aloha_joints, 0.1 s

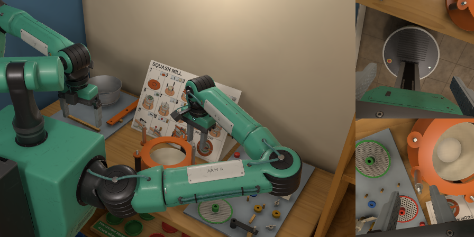R joints 112 64 -98 123 -75 94 -104, 462 -298 221, 1 1 -100, 31 95 1, 44. L joints 129 22 -84 127 -49 84 -75, 285 18 328, 1 0 -100, 0 -100 0, 110. Torso joints 622. Base. Camera -575 -683 1108, 74 33 -58, 42 -91 3
[2.256, 0.382, -1.466, 2.224, -0.858, 1.463, -1.303, 1.00, 1.960, 1.125, -1.704, 2.142, -1.318, 1.648, -1.812, 0.40, 0.622, 0.000, 0.000, 0.000]

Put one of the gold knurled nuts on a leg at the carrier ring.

[2.257, 0.381, -1.466, 2.222, -0.857, 1.464, -1.304, 1.00, 2.025, 1.145, -1.720, 2.112, -1.273, 1.693, -1.844, 0.40, 0.621, 0.000, 0.000, 0.000]
